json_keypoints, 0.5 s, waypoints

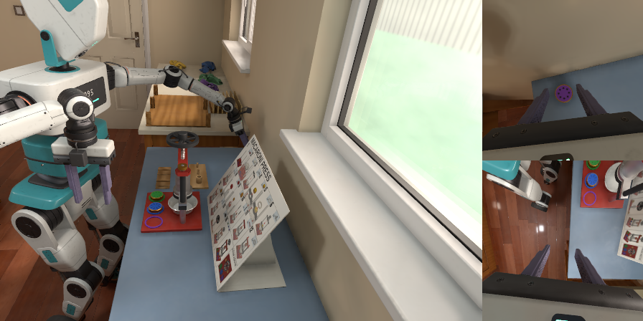R 340 -310 268, 0 0 -100, 98 22 0, 64. L 639 553 51, 45 11 -88, 25 -97 0, 70. Base. Camera 798 -891 786, -11 86 -49, 98 18 9
{"right": {"points": [339.2, -309.8, 387.7, 298.7, -319.2, 267.6, 380.5, -300.8, 267.8]}, "left": {"points": [584.6, 539.3, 157.2, 650.1, 509.2, 51.2, 628.0, 596.6, 51.0]}, "base": [0.0, 0.0, 0.000]}

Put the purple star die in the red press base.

{"right": {"points": [339.2, -309.6, 387.8, 298.5, -319.2, 267.8, 380.4, -300.9, 267.9]}, "left": {"points": [584.4, 537.3, 133.9, 650.1, 507.2, 28.0, 628.0, 594.7, 27.8]}, "base": [-0.1, 0.1, 0.000]}
